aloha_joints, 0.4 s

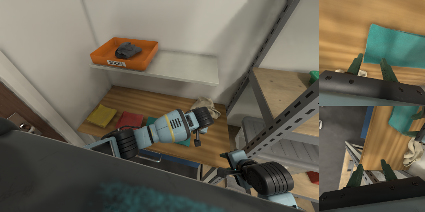R joints 0 17 -15 135 12 -93 83, 339 -200 894, 47 14 -87, 73 50 47, 48. L joints 52 -6 -61 68 17 -92 56, 486 -40 853, 32 11 -94, 1 99 12, 48. Torso joints 519. Base. Head 15 47. Camera 85 18 1443, 66 18 -73, 26 -97 0
[0.904, -0.100, -1.070, 1.195, 0.295, -1.609, 0.971, 0.44, -0.005, 0.299, -0.258, 2.348, 0.214, -1.625, 1.444, 0.44, 0.519, 0.000, 0.000, 0.000, 0.261, 0.822]

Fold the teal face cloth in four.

[0.903, -0.098, -1.069, 1.196, 0.296, -1.607, 0.970, 0.44, -0.004, 0.298, -0.260, 2.348, 0.211, -1.626, 1.445, 0.44, 0.519, 0.000, 0.001, 0.000, 0.262, 0.821]
